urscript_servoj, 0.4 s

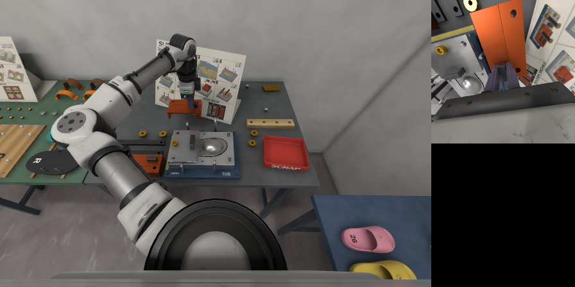R joints -55 91 85 90 -92 -95 56, 788 100 125, 0 0 -100, 100 -1 0, 16. Torso joints 645. Base. Head 0 54. Camera 244 0 606, 58 0 -81, 0 -100 0
servoj([-0.9666, 1.5952, 1.4850, 1.5721, -1.5993, -1.6574, 0.9777])
rq_move(219)
set_torso([0.645])
set_base([0.000, 0.000, 0.0000])
set_head([0.0009, 0.9487])

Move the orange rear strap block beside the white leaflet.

servoj([-0.9662, 1.5044, 1.5719, 1.5501, -1.4964, -1.5674, 1.0008])
rq_move(255)
set_base([0.000, 0.000, 0.0001])
set_head([-0.0014, 0.9482])
